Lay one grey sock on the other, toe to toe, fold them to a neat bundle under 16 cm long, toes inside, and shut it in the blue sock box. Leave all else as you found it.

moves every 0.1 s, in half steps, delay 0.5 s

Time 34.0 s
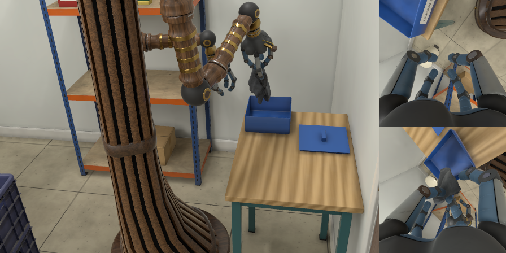C530 R566689694523593527403518519002t500497673i564500679m499519680r436500679e493671603 L527734737525596511461521410045t500532679i532500679m500468679r468500679e406657734

R524556505485498520500
R536552502487496521500
R550548495489496520500
R552544494493496518500
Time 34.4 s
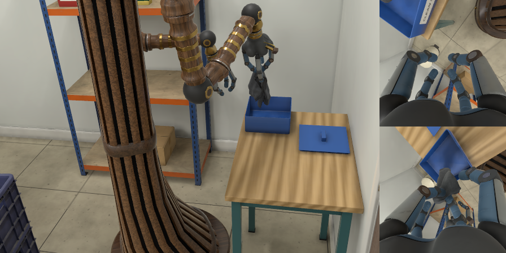C530 R567695696517596521403513519002t500497673i564500679m499519680r436500679e496670606 L527734737525596511461521410045t500532679i532500679m500468679r468500679e406657734

R554542493494498516500
R553540492497500512500
R551538492500500509500
R551536492500502504500
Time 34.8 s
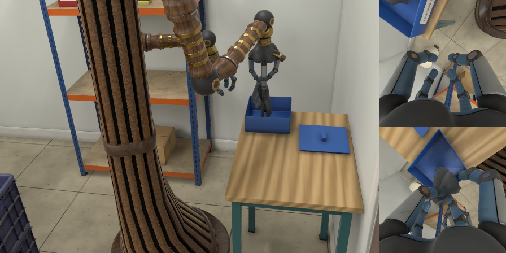C530 R572708697502600509401500517002t500498673i564500679m499519680r436500679e504667616 L527734737525596511461521410045t500532679i532500679m500468679r468500679e406657734

R549534491500504500500
R542530492500506500500
R532524494501506497500
R504518500499506492500
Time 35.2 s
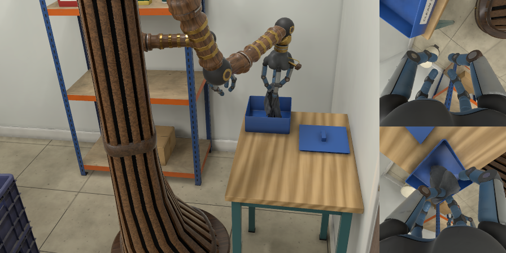C530 R585719696487599503402487515002t500498673i564500679m499519680r436500679e518660625 L527734737525596511461521410045t500532679i532500679m500468679r468500679e406657734

R476516506497508488500
R461518511497510484500
R455522511496510480500
R454528514496512480500
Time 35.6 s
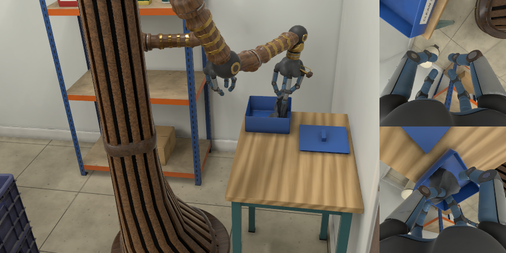C530 R595726695484599503403484518002t500498673i564500679m499519680r436500679e524657628 L527734737525596511461521410045t500532679i532500679m500468679r468500679e406657734

R457532512496512482500
R460536513496510482500
R460540513496510482500
R465542511497510484500
